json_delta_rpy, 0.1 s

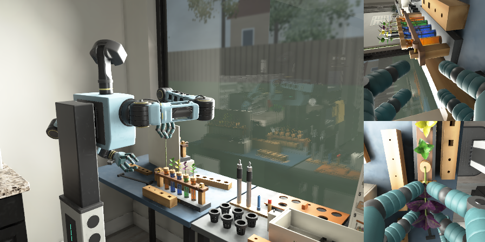R 357 -60 326, 0 0 -100, -100 0 0, 2, tips 19 -8 131, 19 10 130, -19 12 131, -19 -12 131. L 289 151 130, 30 -92 -25, 1 26 -97, 30, tips 19 23 131, 19 -23 131, -19 -23 131, -19 23 131. Base. Camera -636 -1184 673, 69 70 -18, 71 -71 -2

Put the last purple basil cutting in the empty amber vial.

{"right": {"position": {"x": -0.2, "y": -0.5, "z": -3.0}, "grip": 0.00}}
